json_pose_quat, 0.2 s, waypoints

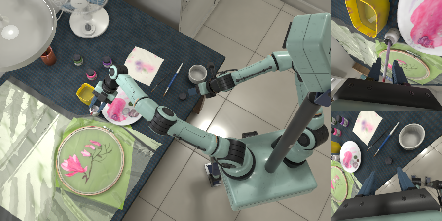R 256 227 150, 30 37 -88, 20 -93 -32, 56. L 288 689 122, -28 60 -75, -62 -71 -33, 32. Camera -339 534 1661, 33 -9 -94, -22 -97 2
{"right": {"position": [0.256, 0.227, 0.150], "rotation": [0.179, -0.967, -0.072, -0.168], "gripper": 0.056}, "left": {"position": [0.288, 0.689, 0.122], "rotation": [0.261, -0.893, 0.279, 0.239], "gripper": 0.032}}

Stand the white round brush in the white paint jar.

{"left": {"position": [0.301, 0.664, 0.160], "rotation": [0.260, -0.893, 0.280, 0.239]}}
